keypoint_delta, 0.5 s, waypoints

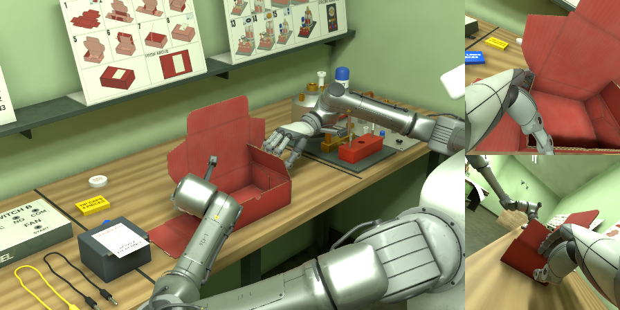R 111 701 1395, -46 80 -39, -61 -60 -52, 36, tips 14 24 134, 24 76 135, 7 77 135, -11 78 131. L -61 720 1242, 56 58 59, 80 -20 -57, 104, tips 6 37 116, 25 -135 118, 6 -138 117, -11 -132 119. Base. Camera 1573, -1 43 90, 100 2 0

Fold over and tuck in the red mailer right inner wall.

R456499465534515526520527515t500500500i501504501m500502501 L501508500497503502496497503t499487508i499505503m500504502r500500500 B500500500
